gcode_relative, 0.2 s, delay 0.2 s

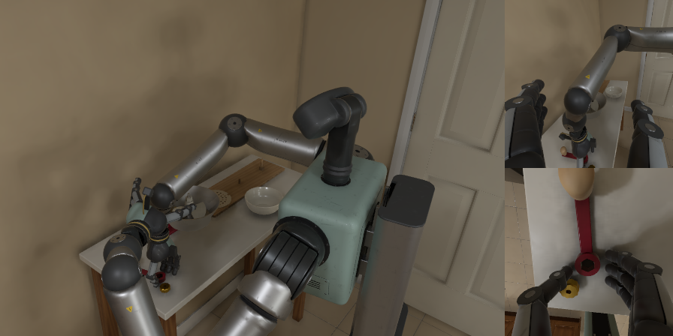R 538 64 18, 0 0 -100, 5 -100 0, 50, tips 0 -34 145, 23 32 146, 0 33 147, -23 32 146. L 450 140 378, 28 -96 -7, -94 -26 -21, 126, tips 0 76 145, 23 -74 147, 0 -74 147, -23 -74 147. Base. Camera -158 891 1010, 38 -78 -49, -89 -45 4

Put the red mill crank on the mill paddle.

T1 G91 G1 X0.9 Y0.8 Z-0.6 A0.0 B0.0 C0.0 S33.8
T1 M100 (thumb) 0.0 7.1 0.0
T1 M100 (index) 0.0 -7.0 0.0
T1 M100 (middle) 0.0 -7.2 0.0
T1 M100 (ring) 0.0 -7.8 -0.1
